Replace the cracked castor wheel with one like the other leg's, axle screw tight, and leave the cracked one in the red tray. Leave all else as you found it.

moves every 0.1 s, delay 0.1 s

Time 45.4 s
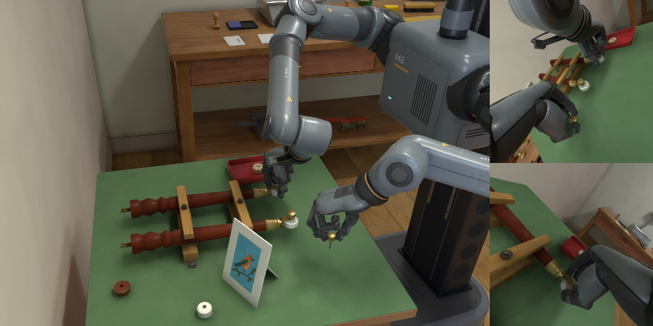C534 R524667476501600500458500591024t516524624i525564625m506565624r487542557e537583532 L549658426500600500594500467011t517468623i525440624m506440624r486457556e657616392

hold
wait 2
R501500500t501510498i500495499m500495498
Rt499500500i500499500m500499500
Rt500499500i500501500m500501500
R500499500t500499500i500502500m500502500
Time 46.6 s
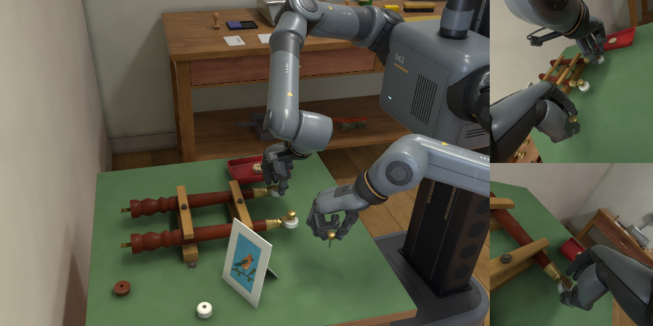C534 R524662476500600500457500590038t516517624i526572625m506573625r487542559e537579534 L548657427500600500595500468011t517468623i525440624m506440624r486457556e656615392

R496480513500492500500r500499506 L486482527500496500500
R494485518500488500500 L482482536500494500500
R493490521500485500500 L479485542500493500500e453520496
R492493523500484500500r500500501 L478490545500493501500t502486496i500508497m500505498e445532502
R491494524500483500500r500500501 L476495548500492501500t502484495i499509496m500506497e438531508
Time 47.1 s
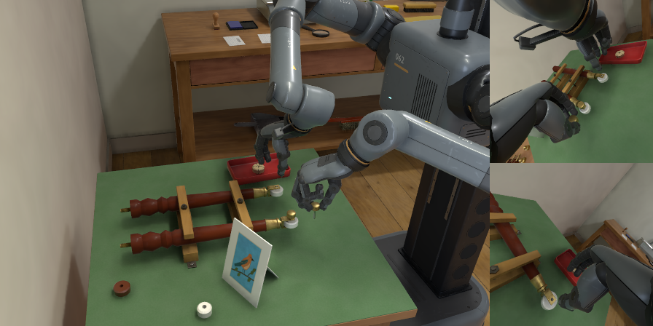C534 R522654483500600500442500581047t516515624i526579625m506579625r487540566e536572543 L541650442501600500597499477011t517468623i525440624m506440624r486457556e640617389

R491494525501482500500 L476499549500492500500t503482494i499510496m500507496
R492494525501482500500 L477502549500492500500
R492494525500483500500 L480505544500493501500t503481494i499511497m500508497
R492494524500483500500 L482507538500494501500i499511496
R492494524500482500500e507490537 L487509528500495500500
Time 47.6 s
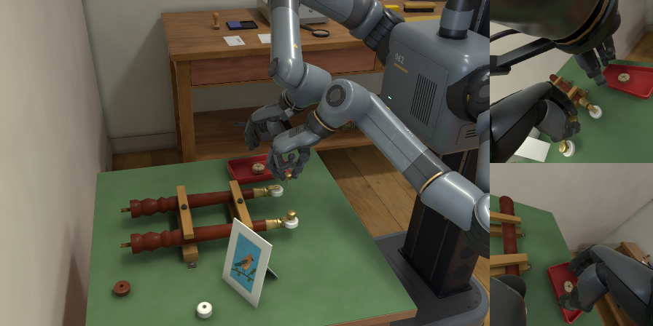C534 R517651497500600500418500558047t516515624i526579625m506579625r487540567e536566562 L528650468500600500600500491010t518467623i525440624m506441623r486457556e608630398

R492494525501482500500 L492510517500497500500t501485495i499510496m500507497
R492494525501483501500 L496508508t501488496i499509497m500505498
R492494524500483500500 L499506502t501491497i500507498m500504498
R492494524500483500500
R492495525500483500500 Lm500503498
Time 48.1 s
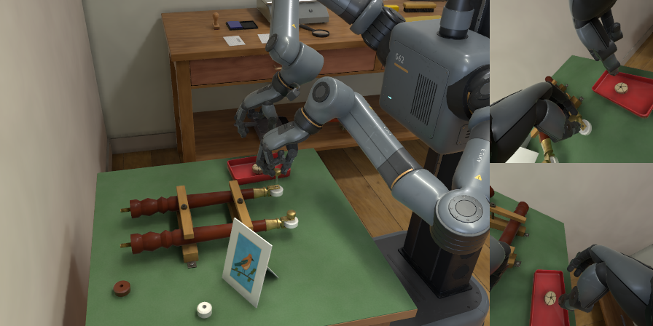C534 R513648512500600500403500524047t516515624i526579625m506579625r487540567e543563589 L524654476500600500600500496011t517468623i525440624m506440624r486457556e599633404

R492495525500483500500 Lt501489497
R492494525500482500500
R492494525501482500500 L500500501t501487496i500508497m500505498
R492495525501483500500
R492495525500483500500 L500500500t502487496
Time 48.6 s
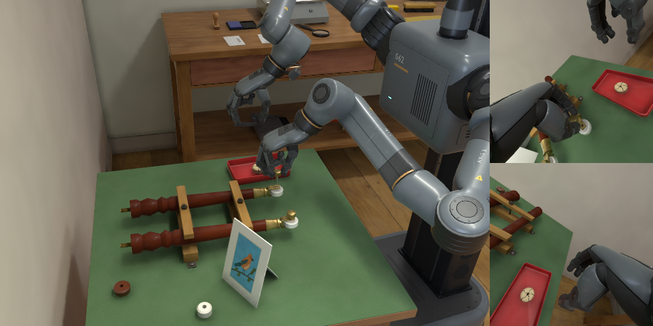C534 R509645524500600500400500493047t516515624i526579625m506579625r487540567e552567608 L524654476500600500600500496011t517467623i525440624m506440623r486457556e599634404

R493495524500483500500
R493495521500485500500
R494496517500488500500
R496497512500491500500 L500500499
R497498508500494500500
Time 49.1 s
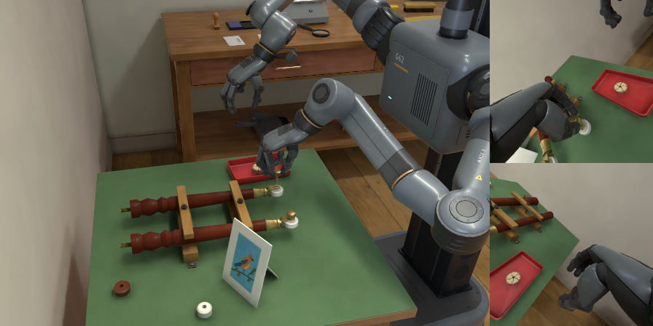C534 R505642536500600500407500463047t516515624i526579625m506579625r487540567e567576624 L524654477500600500600500496011t517467623i525440624m506440623r486457556e599634404

hold
R500500501
hold
R500500500
hold
L500501500
L501502500
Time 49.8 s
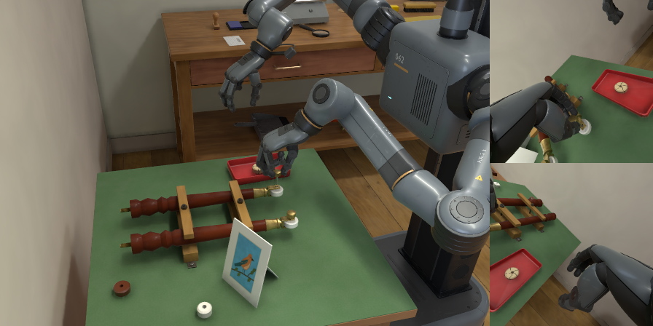C534 R504642538500600500408500460047t516515624i526579625m506579625r487540567e568576625 L524655476500600500600500496011t517467623i525440624m506440623r486457556e599634404

L501505500
L501509500
L500512500
L500513499
L500510500
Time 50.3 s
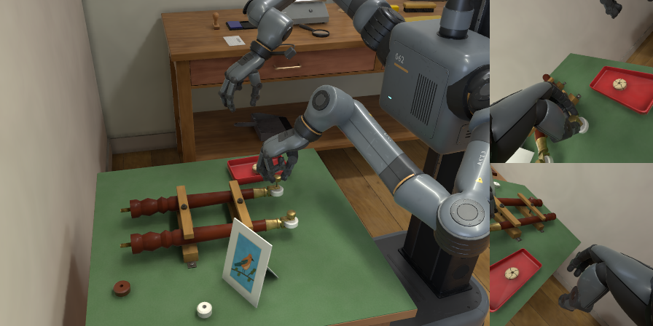C534 R504642538500600500408500460047t516515624i526579625m506579625r487540567e568576625 L524660476500600500600500496011t517467623i525440624m506440623r486457556e601636404

L500507500500502500500
L500503500500511500500
L500501500501522500500
R500500501 L500502500500537500500t502484495i500508497m500506498
L500501500500548500500t502485495m500505498
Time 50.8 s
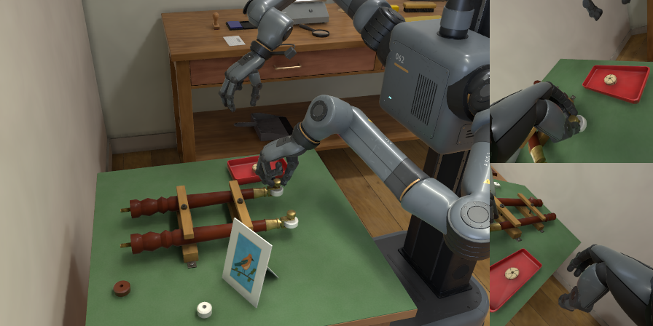C534 R504642538500600500408500460047t516515624i526579625m506579625r487540567e568577625 L525661476500600499593500464011t517468623i525440624m506440623r486457556e605633400

L500501500500552500500t502483495i500509498m500506498
L500501500501551500500t502481494i499510497m500507497
L499501500501543500500t503480493
L499501501501531499500t502481493
L500501501501516499500t502482494i499509497m500506498
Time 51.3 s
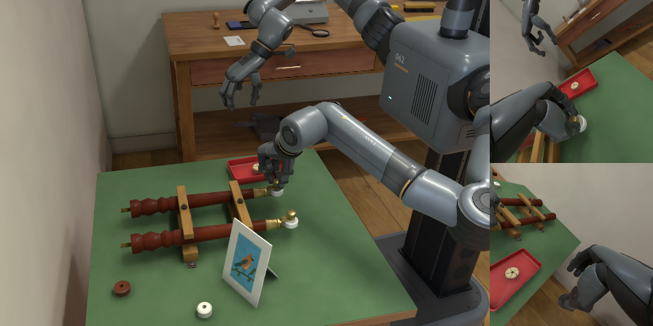C534 R504642538500600500408500460047t516515624i526579625m506579625r487540567e568577625 L525661476499600500541500409010t517468623i525441624m506441623r486457556e603626399

L500501501500506500500t502483495m500505498
Li500508497
Lt502484495
Lt501488497i500506498m500503499
Lt500496499i500502500m500501500
Lt500501500i500499500m500499500
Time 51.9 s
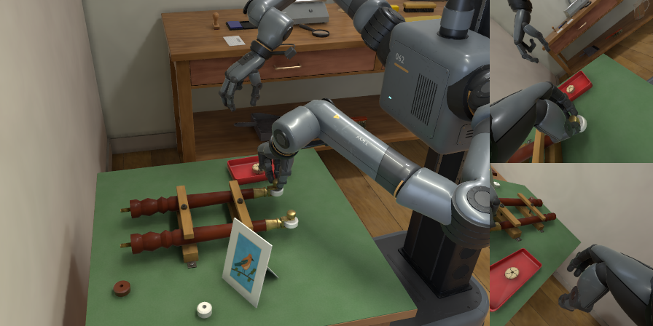C534 R504642538500600500408500460047t516515624i526579625m506579625r487540567e568577625 L525661476499600500532500405011t517468623i525441624m506441624r486457556e601626400

Lt500501500i500499500m500499500
Lt500501500i500498500m500498500
R500500499 Lt500502500i500497500m500497500
Lt500505499i501493500m500493500r500501502
Lt500507499i501492500m500491500r500501505
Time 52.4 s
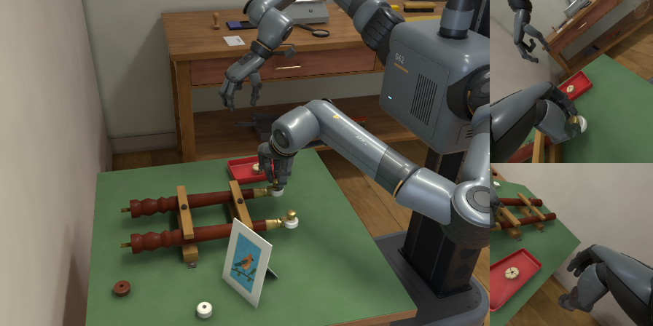C534 R504642538500600500408500460047t516515624i526579625m506579625r487540567e568576625 L525661476500600500532500405017t517472624i525438624m506438624r486457556e601626400

Lt500505500m500493501r500503506
Lr500502506
Lt500500501r500501505
L499500501t500499500r500500504
L498500503
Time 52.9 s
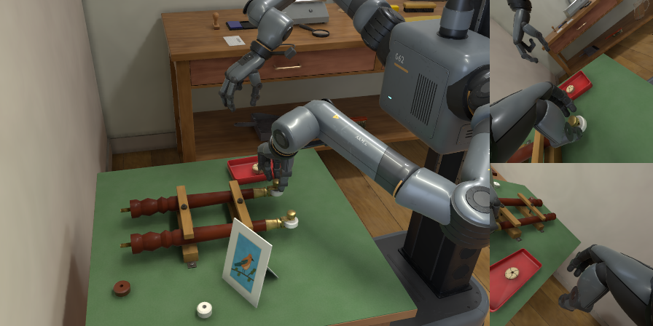C534 R504642538500600500408500460047t516515624i526579625m506579625r487540567e568576625 L525662476500600500532500405030t517477624i526431624m506430624r487460565e600626400

L498499505
L498499505
L497500504
L495500504500499500500
L495500503
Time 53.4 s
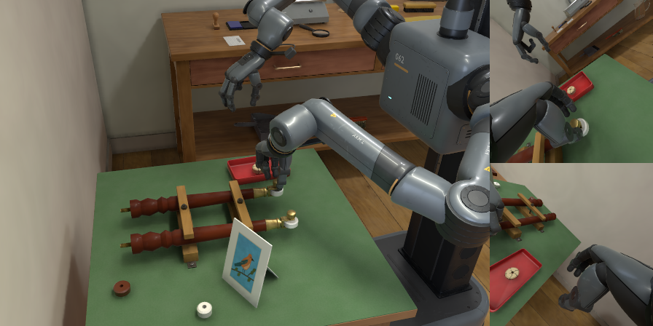C534 R504642538500600500408500460047t516515624i526579625m506579625r487540567e568576625 L523661478500600500532500405033t517480624i526430624m506430624r487460566e598626401

R500500501 L495500503t500495500
L496500503t500494499
R500500501 L496500503t501492499
L497500504t502491499
L498500505t502491499
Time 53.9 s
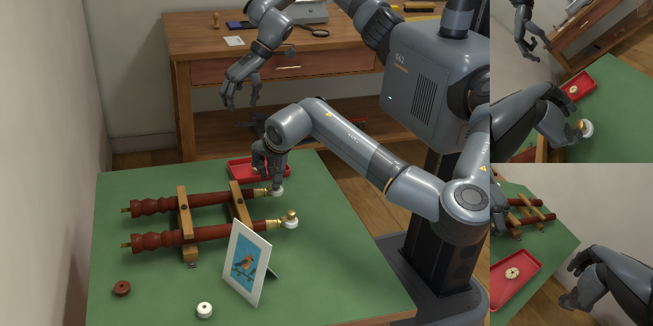C534 R504642538500600500408500460047t516515624i526579625m506579625r487540567e568577625 L521661479500600500533500406034t515481624i526430624m506430624r487460566e597626402

L498500505t503490499
L499500506t504490499
L500500506t505491499
L501500506t505492499
L502500505t505495499
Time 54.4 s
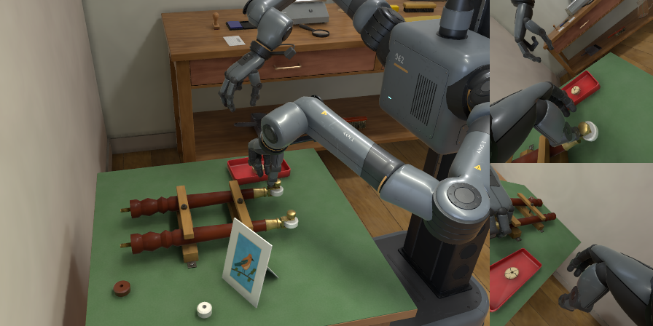C534 R504642538500600500408500460047t516515624i526579625m506579625r487540567e568577625 L519661481500600500533500406026t515473623i526430624m506430624r487460566e594626404

L503500504t505499500
R500500499 L503500504t504502501
R500500499 L502500504t503505501
L502501504t502506501
L503501503t501507501
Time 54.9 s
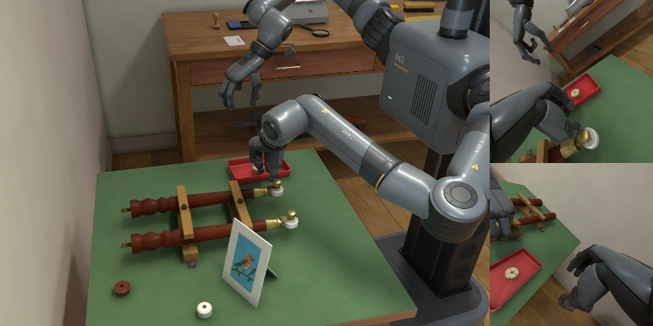C534 R504642538500600500408500460047t516515624i526579625m506579625r487540567e568576625 L520661484500600500533500406023t519470623i526430624m506430624r487460566e594627404

L504501503t500507501
L505501502t500508501
L505501501t499508501
L505501499t499508501
L505501498t498508501
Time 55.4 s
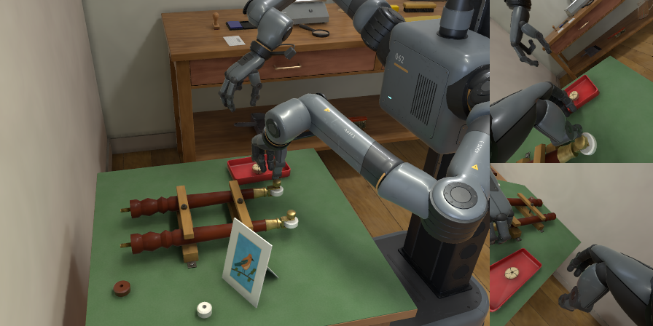C534 R504642538500600499408500460047t516515624i526579625m506579625r487540567e568577625 L522661485500600500533500406027t519474623i526430624m506430624r487460566e594627404

L505501497
L504501496t498508501
L504501495t497508501
L503501494t497509501
L502501494t496509501
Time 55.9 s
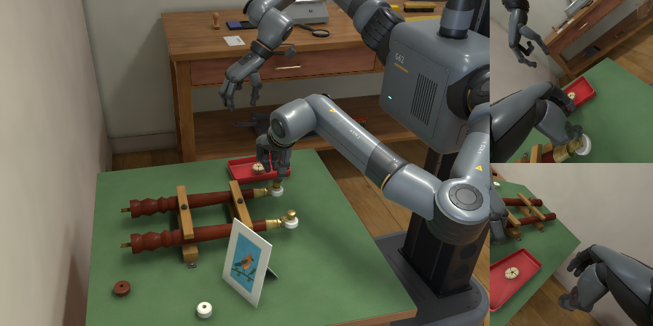C534 R504642538500600499408500460047t516515624i526579625m506579625r487540567e568577625 L524661485500600500533500406028t519475623i526430624m506430624r487460566e596627403

L501501494
L500501494t495507501
L499500494t495505500
R500500500 L499500495t495502500
L499500495t495499499
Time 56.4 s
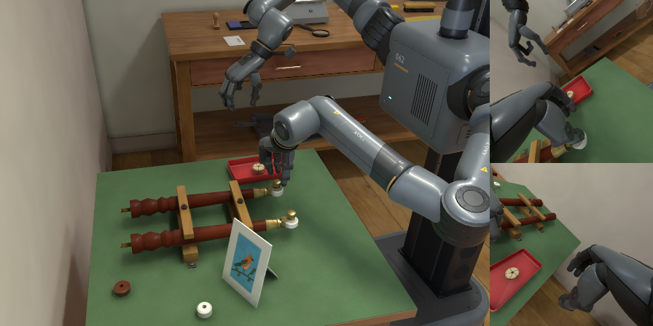C534 R504642538500600499408500460047t516515624i526579625m506579625r487540567e568577625 L526661482500600500533500406036t518483625i526430624m506430624r487460566e598627401

L498500495t496497499
R500500501 L497500496t497495499
L497500496t498494499
L497500497t498493499
L496500497t499492499
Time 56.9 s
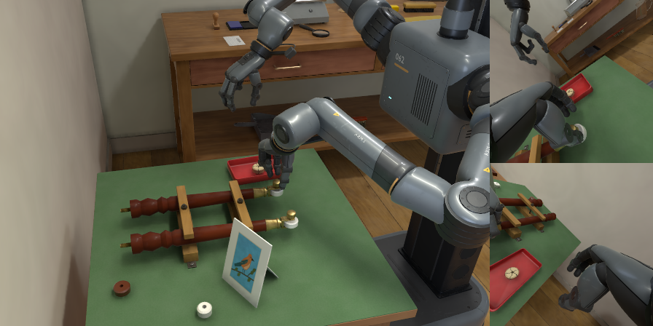C534 R504642538500600500408500460047t516515624i526579625m506579625r487540567e568577625 L525662480500600500533500406036t515483624i526430624m506430624r487460566e599627401

L495499498t499491499
L495499499t499491499
L497499500t500490499
Lt501490499
Lt502489499
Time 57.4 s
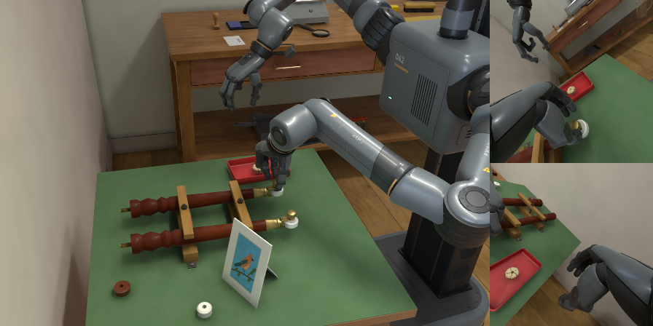C534 R504642538500600500408500460047t516515624i526579625m506579625r487540567e568577625 L524662479500600500533500406034t514481624i526430624m506430624r487460566e599627401

Lt502489499
Lt502488498
L498500501t503488498
L496500501t503487498
L496499502
L496499503t502487498
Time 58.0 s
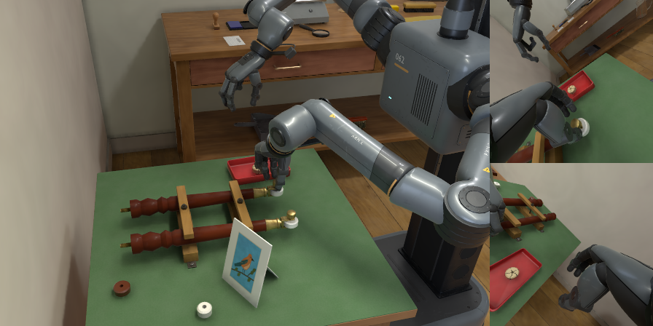C534 R504642538500600500408500460047t516515624i526579625m506579625r487540567e568577625 L523662478500600499533500406032t516478624i526430624m506430624r487460566e598626401

L496499504
L496499505t503488497
R500500500 L497499506
L498499506t505489498
L499499506t506491498
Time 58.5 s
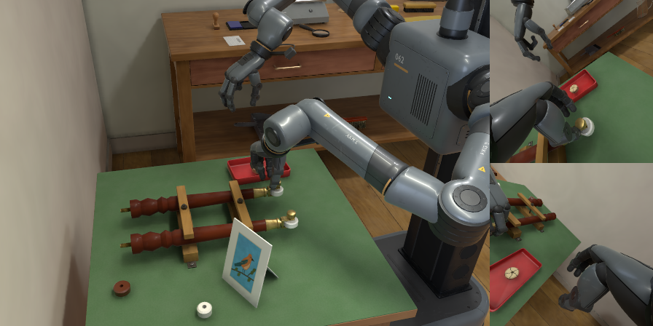C534 R504642538500600500408500460047t516515624i526579625m506579625r487540567e568577625 L520662479500600500533500406027t514474623i526430624m506430624r487460566e596627403

L500499506
L501499506t506496499
L501499505t506500500
L501499504t505503501
L501500504t503506502
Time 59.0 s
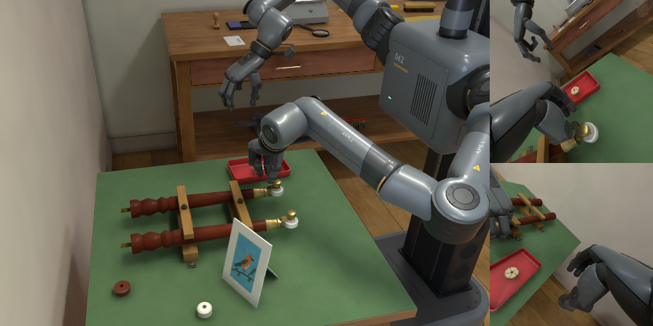C534 R504642538500600500408500460047t516515624i526579625m506579625r487540567e568577625 L519662481500600500533500405019t518466621i526430624m506430624r487460566e595627404

L501500504t502508502
L501500504t501509502
L502501503t500510502
L503501503t499510502
L504501503t499510502
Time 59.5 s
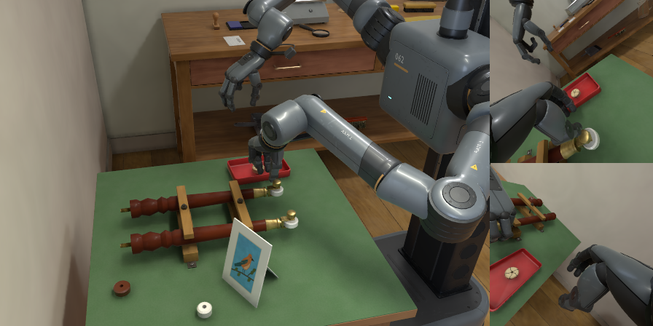C534 R504642538500600499408500460047t516515624i526579625m506579625r487540567e568577625 L519662484500600500533500406024t520471623i526430624m506430624r487460566e594627405

L504501503t499510501
L505501502t499509501
L505501502
L505501500t499508501
L506501499
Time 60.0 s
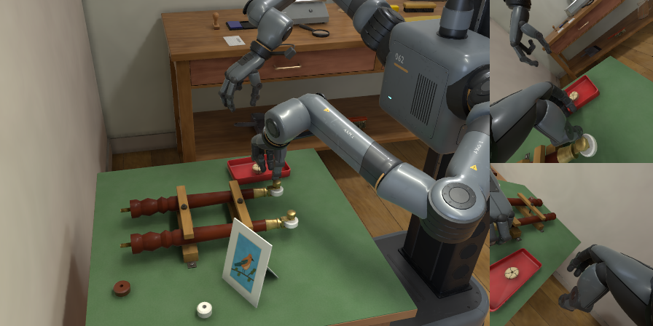C534 R504642538500600499408500460047t516515624i526579625m506579625r487540567e568577625 L522662486500600500533500406030t518477624i526430624m506430624r487460566e594628405

L506501498t498506500
L506501497
L505501495
L504501494
L503501494
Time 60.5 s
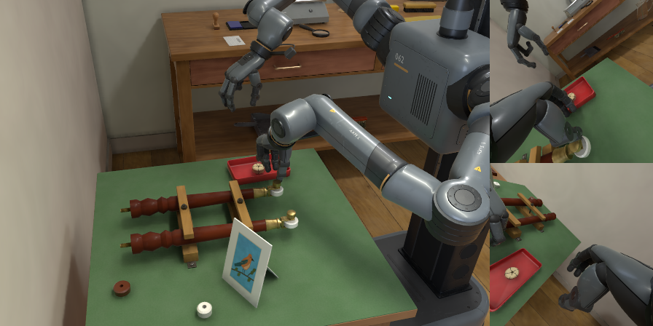C534 R504642538500600499408500460047t516515624i526579625m506579625r487540567e568577625 L525662486500600500533500406030t517477623i526430624m506430624r487460566e596628403

L503500494t498506501
L502500494
L502500494t498503500
L504500494t498502500
L506500493t498502500
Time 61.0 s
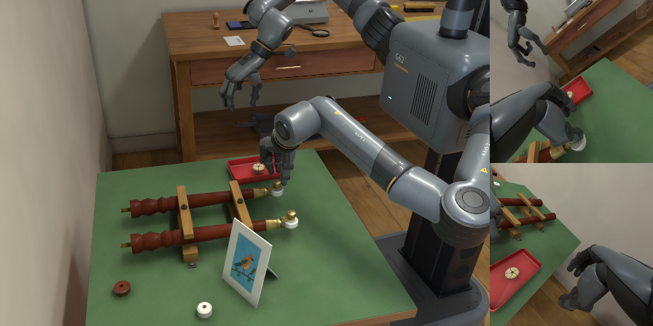C534 R504642538500600499408500460047t516515624i526579625m506579625r487540567e568577625 L526662483500600500533500406033t517480624i526430624m506430624r487460566e599627401

L503500491t499499500
L498500488t501496500
L492500488
L490500491
L494500496
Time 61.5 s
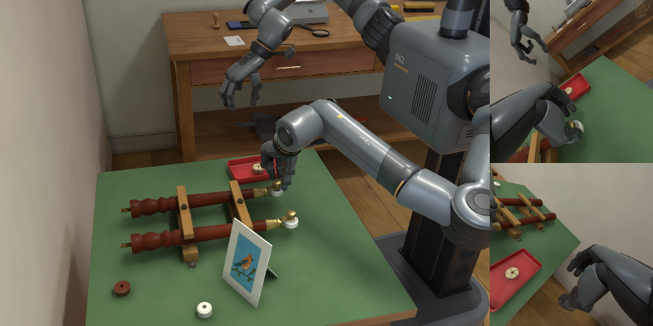C534 R504642538500600500408500460047t516515624i526579625m506579625r487540567e568577625 L526662478500600500533500406032t516478624i526430624m506430624r487460566e601627400

L498500498
hold
hold
L501500499500501500500t500495499i500501500m500503500
Lt500490499i499507500m500508500
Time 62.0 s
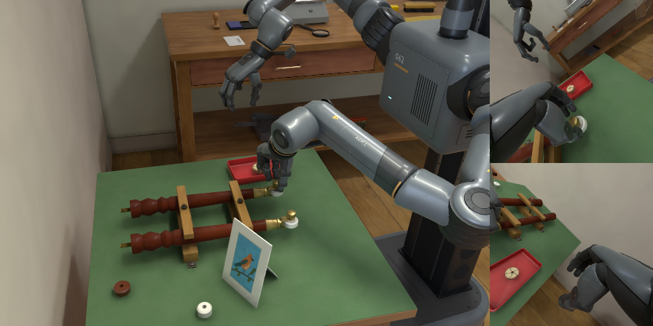C534 R504642538500600500408500460047t516515624i526579625m506579625r487540567e568577625 L524662476500600500532500405029t517477624i526431624m506431625r487460566e600627400

L501500498t500496500i500503501m500502500
L501500498t501492499i500502500m500503499r500499499
Lt502483495i499507498m500507497r500500498
L500500500500502500500t503474490i499513496m500513495r500500497
L500500501500507500500t503475490r500500497
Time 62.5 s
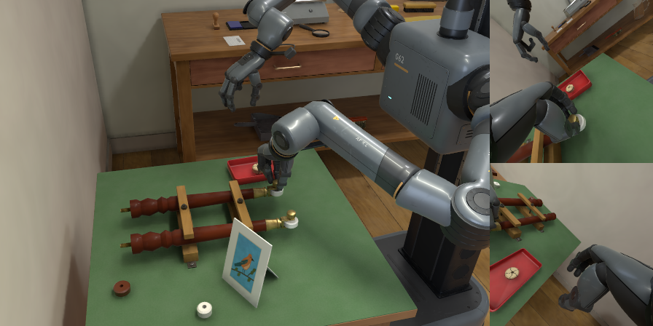C534 R504642538500600500408500460047t516515624i526579625m506579625r487540567e568577625 L525662475500600500531500405011t517466622i525438624m506439623r487460564e601627400

L500499501500513500500t503476490i499510496m500510496r500500497
L500499502500520500500r500500497
L500499502500525500500i499511497m500510496r500500497
L500499502500523500500i499510497r500500497
L500499502500517500500
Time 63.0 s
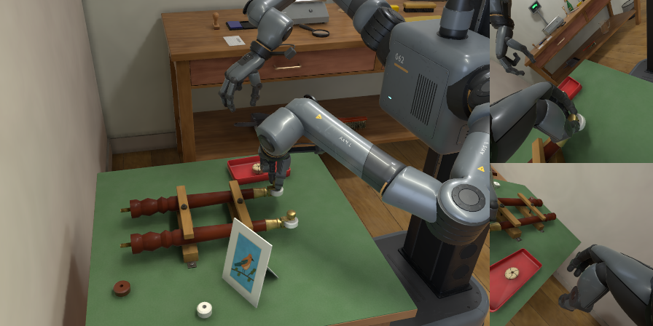C534 R504642538500600500408500460047t516515624i526579625m506579625r487540567e568577625 L524662475500600500497500400010t518465622i525438624m506440623r487460559e594626404

L500499502500510500500r500499498
hold
hold
L501499502500504500500t501476490i499511496r500499499
L501499502500509500500
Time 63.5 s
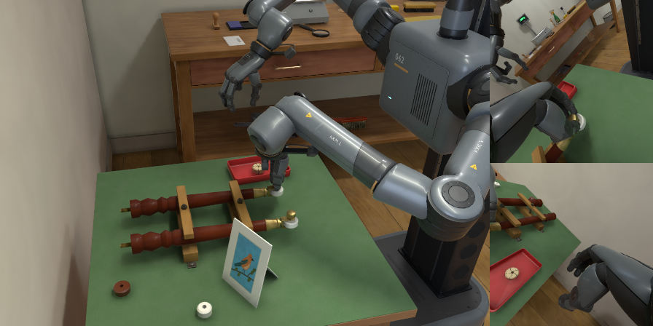C534 R504642538500600500408500460047t516515624i526579625m506579625r487540567e568577625 L524662475500600500488500401010t518466622i525438624m506440623r487459558e592626405

L501499502500511500500
L501499502501510499500
L501499501500507500500
L501499501500503500500e498496500
Lt498477490r500499500
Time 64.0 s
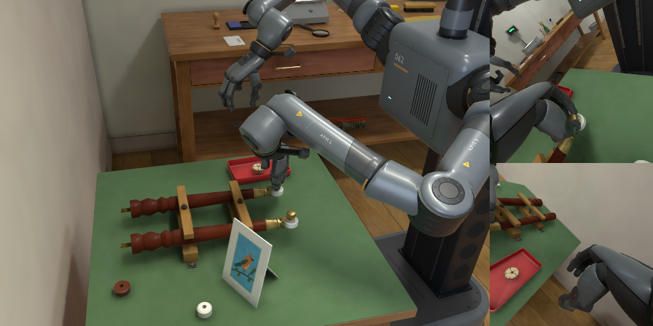C534 R504642538500600500408500460047t516515624i526579625m506579625r487540567e568577625 L524662475500600500473500404009t520465622i525438624m506441623r487458557e589626408

hold
L502499501500502500500
L502499501500505500500
L501499501500509500500
L501499501500511500500
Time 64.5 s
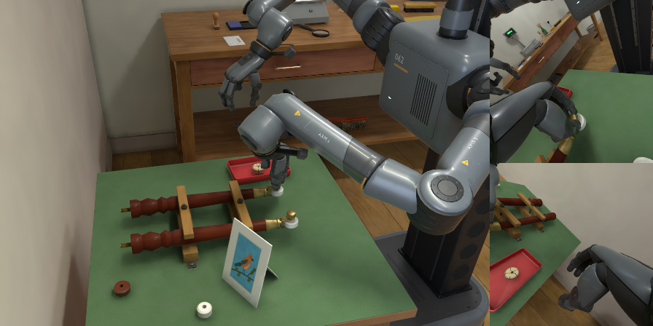C534 R504642538500600500408500460047t516515624i526579625m506579625r487540567e568577625 L524662475500600500467500405009t520465622i525438624m506441623r486457557e588625408

L502499501500511500500t496477491
L502499501500508500500
hold
hold
Lt496483493i499509497m500506497
L502500501500500500500t498494498i500503499m500502499
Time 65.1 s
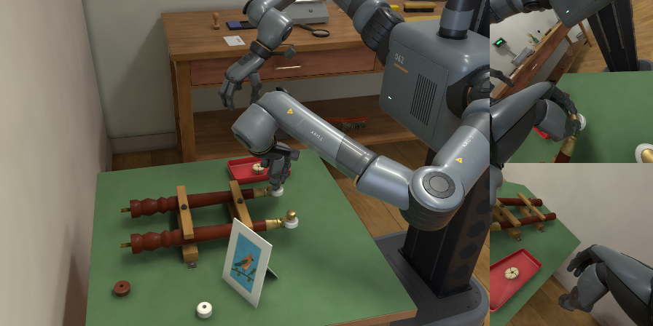C534 R504642538500600500408500460047t516515624i526579625m506579625r487540567e568577625 L524662475500600500458500409009t520465623i525437624m506441623r486457557e586625410

Lt500501500i500499500m500499500
L502499501t500501500i500499500
L502496500t499501500i500498500m500498500
L502492498t499502500i500498500m500497500
L503484493t498507500i501494500m500493500r500501501
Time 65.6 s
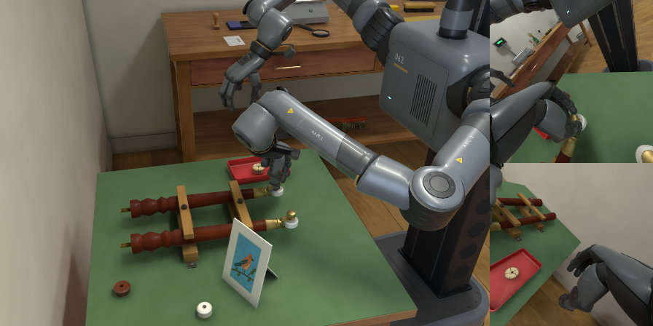C534 R504642538500600500408500460047t516515624i526579625m506579625r487540567e568577625 L524661475500600500459500409014t521468623i525435624m506439623r486457557e586625410

L505477487t498513500i501488500m500486500r500501505
L506472479500501500500t497517501i502484501m500481501r500503506
L506469472t498519501i502482501m500481501r500502507
L507471470t498517500i501484500m500485500r500501505
L507476473i501492500
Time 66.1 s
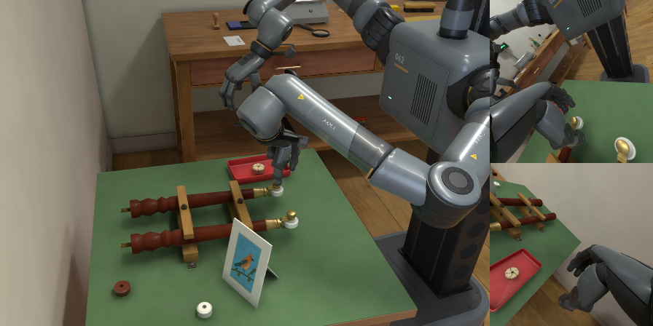C534 R504642538500600499408500460047t516515624i526579625m506579625r487540567e568577625 L527647465499600500458500409056t518488624i527415625m506416624r487460564e589620406

L505483481m500496501r500500502
L502490489m500499501r500500501
L501495495
hold
L500500500
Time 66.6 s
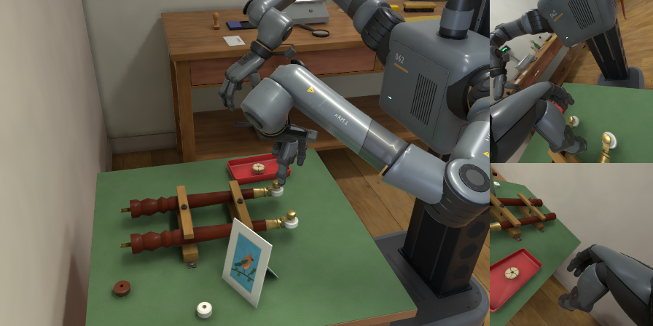C534 R504642538500600500408500460047t516515624i526579625m506579625r487540567e568577625 L529641457500600500458500409070t517496623i528410625m506410625r487460567e592616402

Le500495499
hold
hold
L500500499
hold
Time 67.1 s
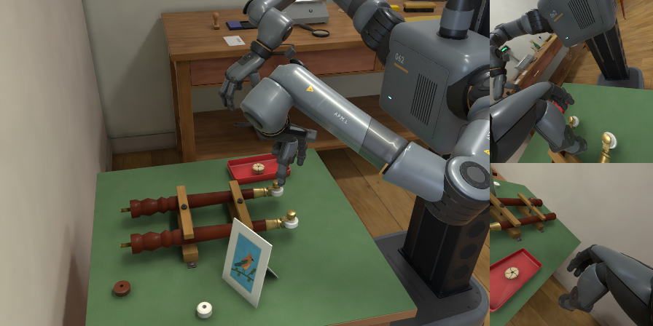C534 R504642538500600500408500460047t516515624i526579625m506579625r487540567e568577625 L529641457500600500458500409070t517496623i528410625m506410625r487460567e592615402

hold
hold
hold
hold
hold
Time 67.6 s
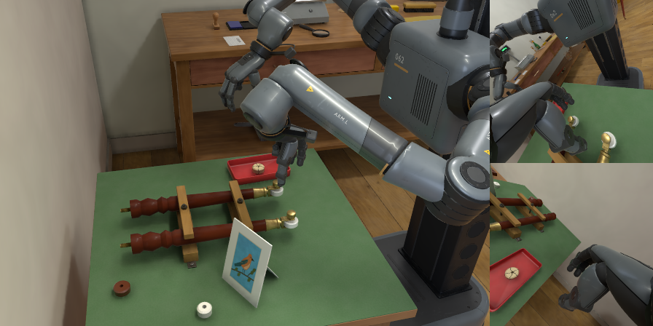C534 R504642538500600500408500460047t516515624i526579625m506579625r487540567e568577625 L529641457500600500458500409070t517496623i528410625m506410625r487460567e593615402

hold
hold
hold
hold
hold
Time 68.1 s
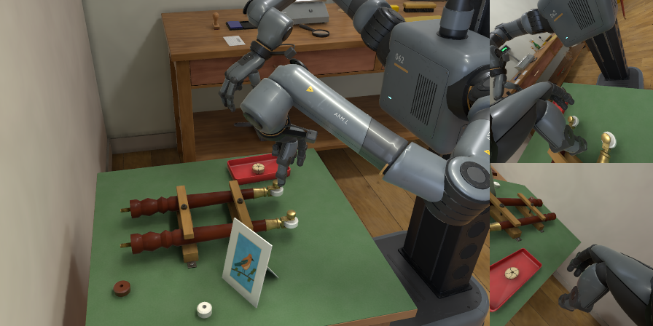C534 R504642538500600500408500460047t516515624i526579625m506579625r487540567e568577625 L529641457500600500458500409070t517496623i528410625m506410625r487460567e593615402

done
